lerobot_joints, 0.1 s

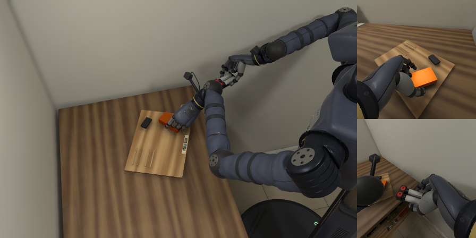R joints 58 69 -75 132 31 -54 109, 492 -180 157, 20 55 -81, 94 -34 0, 25, tips 16 19 124, 15 73 125, 6 45 63, -11 43 56, -22 42 51. L joints 47 -3 -61 69 -7 -108 142, 615 33 40, 50 -5 -87, -9 -100 0, 41, tips 15 -8 125, 15 -85 125, 6 -44 74, -10 -40 66, -22 -39 60. Torso joints 750. Base. Camera 99 791 1192, 34 -53 -78, -85 -53 -1
{"right_j1.pos": 58.1, "right_j2.pos": 69.2, "right_j3.pos": -74.8, "right_j4.pos": 131.7, "right_j5.pos": 31.3, "right_j6.pos": -53.6, "right_j7.pos": 109.1, "right_grip.pos": 26, "right_thumb_x.pos": 15.6, "right_thumb_y.pos": 19.0, "right_thumb_z.pos": 124.2, "right_index_x.pos": 15.1, "right_index_y.pos": 72.9, "right_index_z.pos": 125.4, "right_middle_x.pos": 6.2, "right_middle_y.pos": 44.8, "right_middle_z.pos": 63.0, "right_ring_x.pos": -10.5, "right_ring_y.pos": 42.9, "right_ring_z.pos": 56.1, "right_little_x.pos": -22.0, "right_little_y.pos": 41.8, "right_little_z.pos": 51.0, "left_j1.pos": 46.7, "left_j2.pos": -2.6, "left_j3.pos": -61.0, "left_j4.pos": 69.4, "left_j5.pos": -7.3, "left_j6.pos": -107.8, "left_j7.pos": 141.9, "left_grip.pos": 43, "left_thumb_x.pos": 14.9, "left_thumb_y.pos": -8.4, "left_thumb_z.pos": 124.7, "left_index_x.pos": 14.8, "left_index_y.pos": -85.3, "left_index_z.pos": 125.4, "left_middle_x.pos": 6.2, "left_middle_y.pos": -43.6, "left_middle_z.pos": 73.9, "left_ring_x.pos": -10.1, "left_ring_y.pos": -40.2, "left_ring_z.pos": 65.8, "left_little_x.pos": -21.7, "left_little_y.pos": -38.7, "left_little_z.pos": 59.9, "t1.pos": 749.8, "forward.pos": 0.0, "left.pos": 0.0, "turn_left.pos": 0.0}

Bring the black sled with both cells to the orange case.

{"right_j1.pos": 58.1, "right_j2.pos": 69.2, "right_j3.pos": -74.8, "right_j4.pos": 131.8, "right_j5.pos": 31.2, "right_j6.pos": -53.6, "right_j7.pos": 109.1, "right_grip.pos": 10, "right_thumb_x.pos": 17.0, "right_thumb_y.pos": 39.1, "right_thumb_z.pos": 119.4, "right_index_x.pos": 17.9, "right_index_y.pos": 52.1, "right_index_z.pos": 120.3, "right_middle_x.pos": 6.2, "right_middle_y.pos": 44.5, "right_middle_z.pos": 63.1, "right_ring_x.pos": -10.7, "right_ring_y.pos": 43.2, "right_ring_z.pos": 56.0, "right_little_x.pos": -21.3, "right_little_y.pos": 41.0, "right_little_z.pos": 51.2, "left_j1.pos": 47.9, "left_j2.pos": -2.0, "left_j3.pos": -63.8, "left_j4.pos": 67.7, "left_j5.pos": -4.2, "left_j6.pos": -106.2, "left_j7.pos": 144.4, "left_grip.pos": 37, "left_thumb_x.pos": 14.9, "left_thumb_y.pos": -11.4, "left_thumb_z.pos": 124.7, "left_index_x.pos": 14.8, "left_index_y.pos": -80.3, "left_index_z.pos": 125.4, "left_middle_x.pos": 6.2, "left_middle_y.pos": -43.8, "left_middle_z.pos": 73.8, "left_ring_x.pos": -10.2, "left_ring_y.pos": -40.4, "left_ring_z.pos": 65.4, "left_little_x.pos": -21.5, "left_little_y.pos": -38.8, "left_little_z.pos": 60.0, "t1.pos": 750.3, "forward.pos": 0.0, "left.pos": 0.0, "turn_left.pos": 0.0}
